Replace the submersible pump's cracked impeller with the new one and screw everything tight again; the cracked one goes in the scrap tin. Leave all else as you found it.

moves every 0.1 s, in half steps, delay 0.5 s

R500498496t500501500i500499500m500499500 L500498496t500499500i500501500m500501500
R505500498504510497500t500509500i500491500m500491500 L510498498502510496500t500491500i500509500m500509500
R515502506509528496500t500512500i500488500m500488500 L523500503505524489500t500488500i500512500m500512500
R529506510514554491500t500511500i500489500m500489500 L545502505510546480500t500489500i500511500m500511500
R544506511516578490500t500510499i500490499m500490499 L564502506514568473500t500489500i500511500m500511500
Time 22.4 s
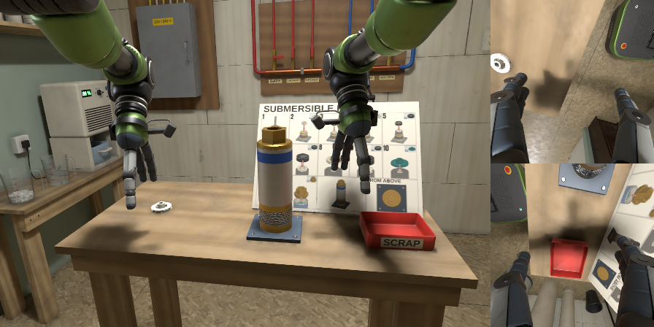C517 R551559416500600500493500600126t500425646i512574647m488574647e556473352 L441559408500600500507500400126t500575645i512426647m488426647e445473344

R553502507514594489500t500511500i500489500m500489500 L579498500514584469500t500497500i500502500m500502500
R560494502512602490500t500511500i500489500m500489500 L586494490512592468500t500487501i500510501m500510501
R563486496509606491500t500512500i500488500m500488500 L589486480508594471500t500496500i500504500m500504500
R563480492507606495500t500511500i500489500m500489500 L589480472502596474500
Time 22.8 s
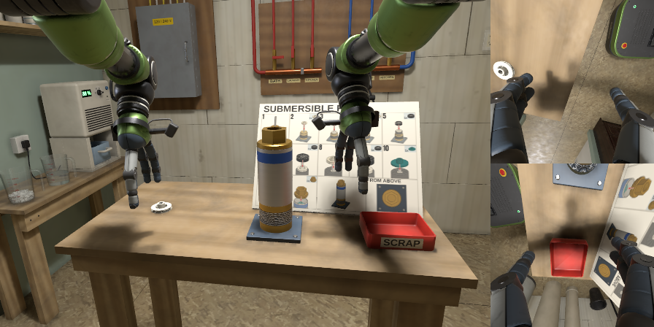C517 R552559417502600503503497600112t500435646i512564647m488564647e556473352 L443559409504600501499502400113t500566646i512436647m488436647e446473344

R563476492508606497500t500504500i500497500m500497500 L592470466500596478500t500495500i500504500m500504500
R563474492508606497500t500514499i500490500m500490500 L596460462497598480500t500483499i500512500m500512500
R561476491509606500500t500503500i500498500m500498500 L604450459496598482500t500496500i500503500m500503500
R557476489510606503500t500513498i500489499m500489499 L611440456495598484500t500506499i500497499m500497499
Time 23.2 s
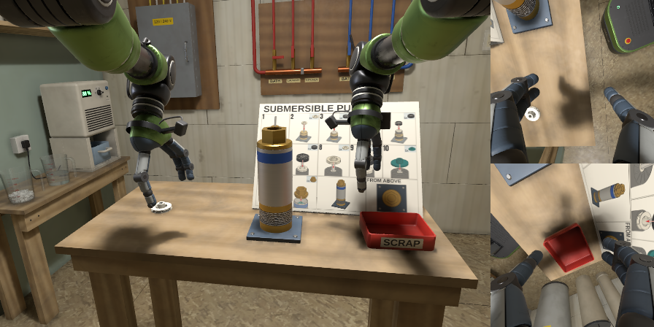C517 R562560419512599507555488582087t500447646i512551647m488551647e562478347 L457559409524597502452514413094t500556646i512444647m488444647e451476341

R556478491511606505500t500496500i500501500m500501500 L616432458495596484500i500493499m500493499
R555478490511606510500t500496500 L618426459495596484500
R555478490511604513500 L616426463498596481500
R557478489510604516500 L612428466501596480500
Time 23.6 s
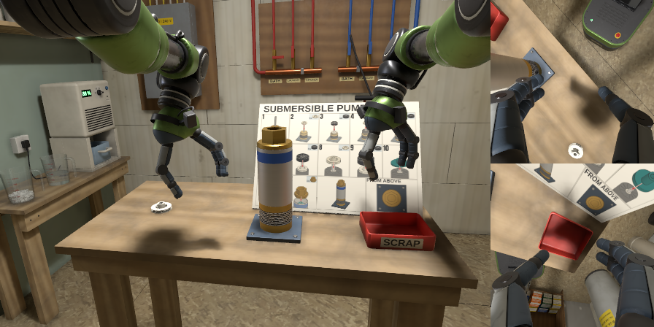C517 R573556418517598502593483531066t500459646i512542647m488542647e567483339 L474553403533593484414523454076t500545646i512452647m488452647e458479336

R551478488510592516500 L605434471502596479500
R541478490510576516500 L597442478505596478500
R526484493508550511500 L591450486507596477500
L582458493512596477500
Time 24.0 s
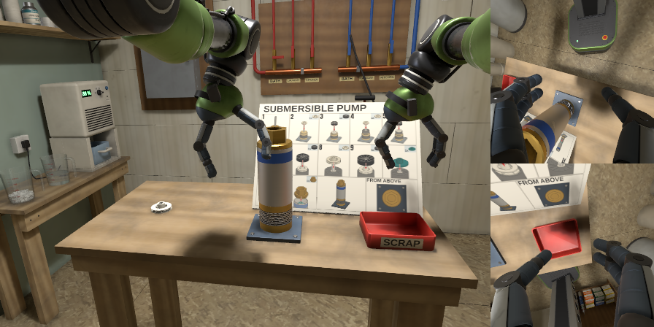C517 R585552417511599497591488460066t500458645i512541647m488541647e572489327 L497540395525589462407533516091t500555645i512447646m488447646e470480332

L578464502515596476500
L576472510518596478500
L577474517524594479500
L578476524529592479500
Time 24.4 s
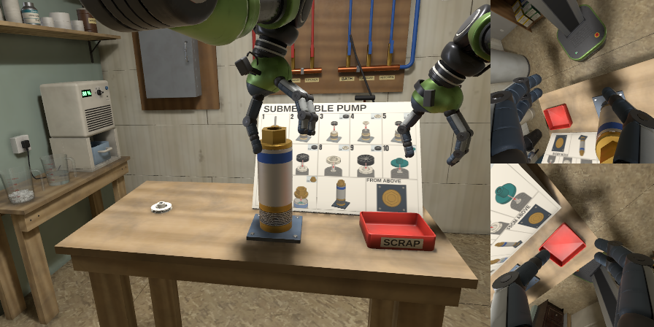C517 R592549416501600499564498423067t500457645i512541647m488541647e573492322 L513531392512588454431541560091t500555645i512447646m488447646e477479331

L571478528530580482500
L560482524526564484500
L538488517519542489500
L519494507511522492500
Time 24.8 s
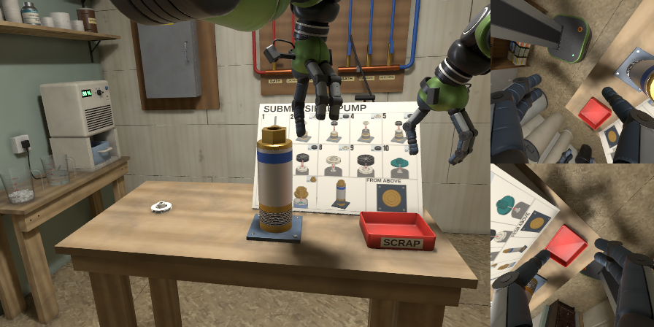C517 R593548416500600500559500419067t500457645i512541647m488541647e573493320 L527525393498591459483540590091t500555645i512447646m488447646e483478328

hold
hold
L496498498
hold
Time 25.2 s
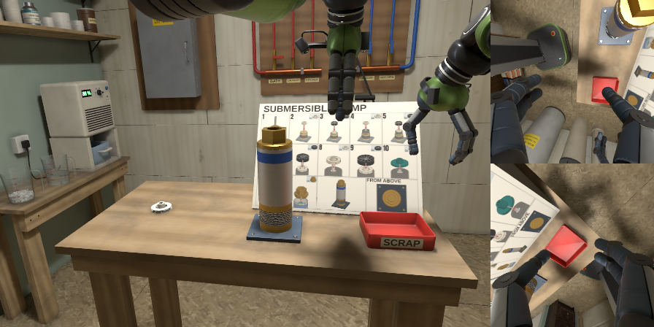C517 R593548415500600500559500419067t500457645i512541647m488541647e573493320 L540521398492597477530525592091t500555645i512447646m488447646e487478327

hold
hold
R498496495 L496496495
hold
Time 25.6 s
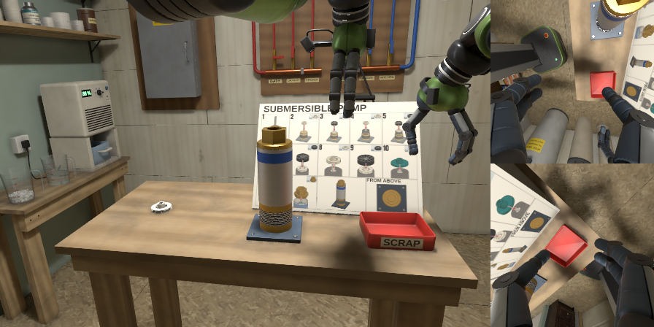C517 R593548416500600500559500419067t500457645i512541647m488541647e573493320 L541521399493598480536521591091t500555645i512447646m488447646e487478326

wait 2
L497498496
B502503498
B506510494
B512521489
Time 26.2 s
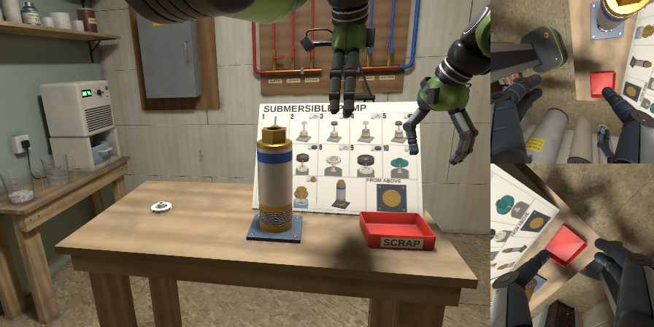C517 R593548415500600500559500419067t500457645i512541647m488541647e573493320 L541521399493598480536521591091t500555645i512447646m488447646e487478326

L490500502500500500500 B519531483
B525539478
B529546475
R496498500 B532551472
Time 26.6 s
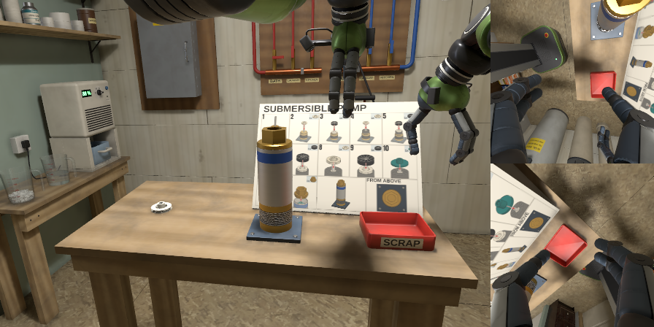C517 R593548415500600500559500419067t500457645i512541647m488541647e573493320 L541521399493598481536521591091t500555645i512447646m488447646e486478326

B534553470
B534554470
L503498495 B533553471
B531549472
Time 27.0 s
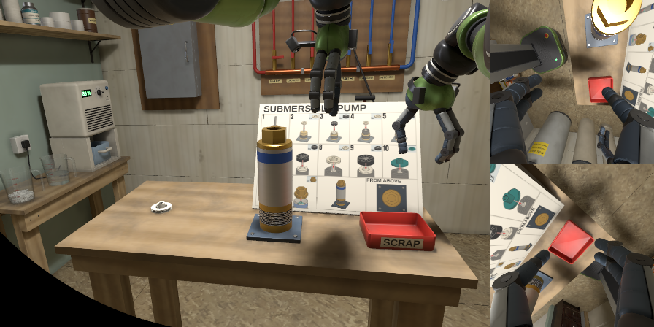C517 R586548418500600500554500416067t500457645i512541647m488541647e562493323 L533521405491598481541521589091t500555645i512447646m488447646e476478334

B528544475
B524538479
B519530483
B512520489
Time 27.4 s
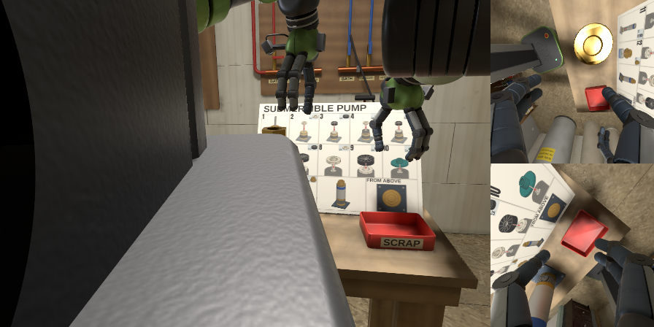C517 R574548425500600500545500411067t500457645i512541647m488541647e539493334 L520521417489598482550521584091t500555645i512447646m488447646e455478353

B505509495
hold
hold
hold
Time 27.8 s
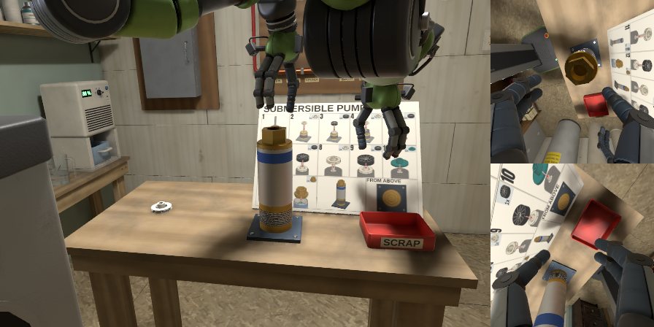C517 R567548430500600500539500408067t500457645i512541647m488541647e526493341 L512521426489598482555521581091t500555645i512447646m488447646e444478366

hold
hold
hold
hold
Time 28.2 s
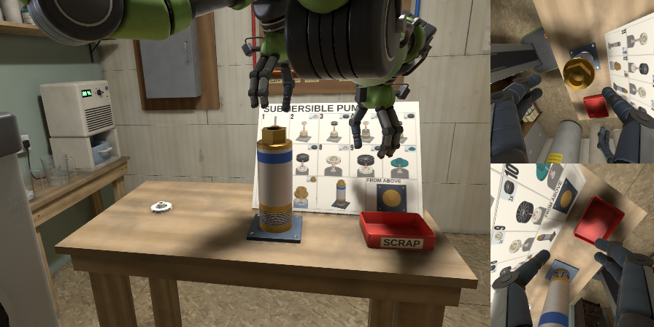C517 R566548430500600500539500408067t500457645i512541647m488541647e524493342 L512521426488598483556521580091t500555645i512447646m488447646e442479368

hold
hold
hold
hold
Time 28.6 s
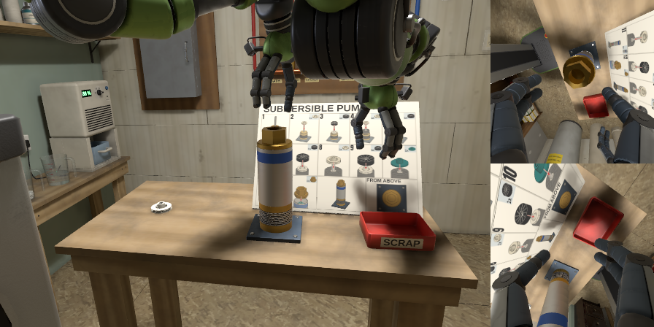C517 R567548430500600500539500408067t500457645i512541647m488541647e525493342 L512521426488598483556521580091t500555645i512447646m488447646e442478368

L496498500
L496504500500502500500
L496520498500506500500
L497542496500510500500
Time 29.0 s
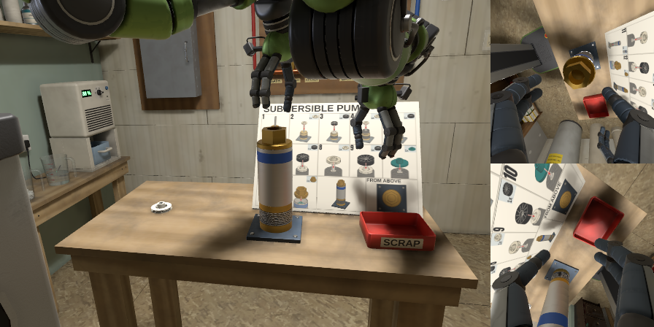C517 R567548430500600500539500408067t500457645i512541647m488541647e525493342 L512521426488598483556521580091t500555645i512447646m488447646e442478368

L497566496500514500500
L497582496501514498500
L495588497501510498500
L495584497
